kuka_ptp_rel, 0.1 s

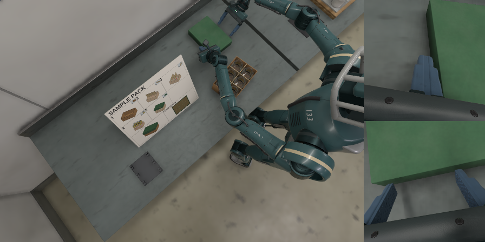R joints 69 45 -69 44 -66 75 -81, 610 -343 45, 20 59 -78, 95 -33 0, 90. L joints 68 -10 -78 43 -142 37 35, 666 -157 44, 66 -42 -62, -53 -85 2, 0. Torso joints 395. Base. Camera 430 463 1121, 11 -19 -98, -86 -51 0

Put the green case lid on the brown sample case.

R: PTP_REL {A1 -0.53, A2 -0.85, A3 0.02, A4 -1.20, A5 0.08, A6 -0.25, A7 -1.04}
L: PTP_REL {A1 -0.38, A2 -0.54, A3 -0.17, A4 -0.99, A5 -0.25, A6 -0.67, A7 0.01}
